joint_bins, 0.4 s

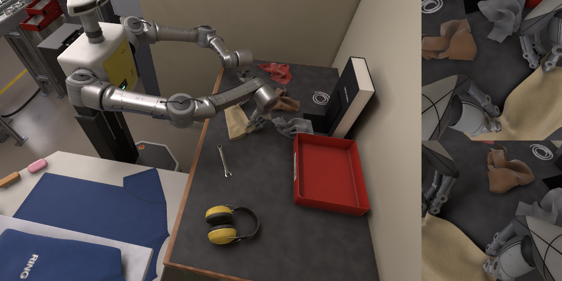R joints 83 19 -66 47 92 -82 6, 742 -25 943, -51 -15 -85, 63 60 -49, 0, tips 18 45 134, 25 58 135, 7 57 135, -11 52 132. L joints 64 43 -54 98 76 -88 83, 658 106 953, -48 -36 -80, -81 -18 56, 0, tips 17 -45 136, 27 -55 136, 7 -55 136, -11 -52 132. Torso joints 717. Base. Camera 727 -835 1820, -14 61 -78, 98 21 -1

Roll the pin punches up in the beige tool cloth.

127 130 128 132 128 128 130 0 128 128 128 128 128 128 128 128 128 128 128 128 128 128 128 128 128 128 128 0 128 128 128 128 128 128 128 128 128 128 128 128 128 128 128 128
